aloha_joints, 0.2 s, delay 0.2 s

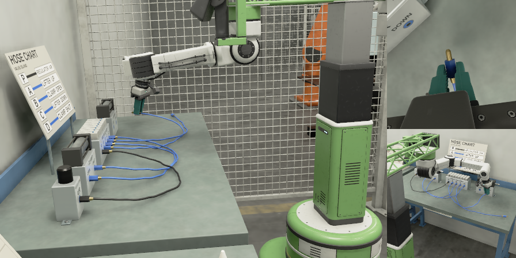R joints -3 83 93 89 -70 -78 -57, 743 -380 91, 22 -14 -96, -52 -86 1, 15. Torso joints 437. Base. Camera 699 1476 503, -11 -96 -27, -99 13 -4
[-0.048, 1.450, 1.618, 1.554, -1.230, -1.367, -0.996, 0.16, 0.437, 0.000, 0.000, 0.000]

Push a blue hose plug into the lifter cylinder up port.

[-0.191, 1.455, 1.633, 1.656, -1.199, -1.428, -1.251, 0.00, 0.437, 0.000, 0.000, 0.000]
